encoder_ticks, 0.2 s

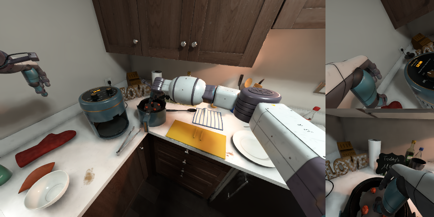R joints 95 20 -91 81 45 -62 106, 880 82 1093, 19 42 -89, 91 -42 0, 25, tips 22 26 153, 23 87 155, 9 54 84. L joints 15 108 4 120 61 -66 72, 600 550 1329, 21 13 -97, -82 -51 -25, 49, tips 22 -23 153, 30 -93 154, 6 -93 154. Torso joints 552. Base. Head 0 36. Camera 139 0 1547, 81 0 -59, 0 -100 0
3130,2280,1007,2967,2561,1340,3259,25,22,26,153,23,87,155,9,54,84,2219,3279,2093,3408,2747,1294,2873,49,22,-23,153,30,-93,154,6,-93,154,552,0,0,2048,2048,2457

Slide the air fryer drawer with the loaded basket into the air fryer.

3163,2290,983,3017,2544,1324,3209,24,21,27,153,23,88,155,9,54,91,2220,3279,2093,3408,2747,1294,2872,49,22,-23,153,30,-93,154,6,-93,155,551,0,0,2048,2048,2458
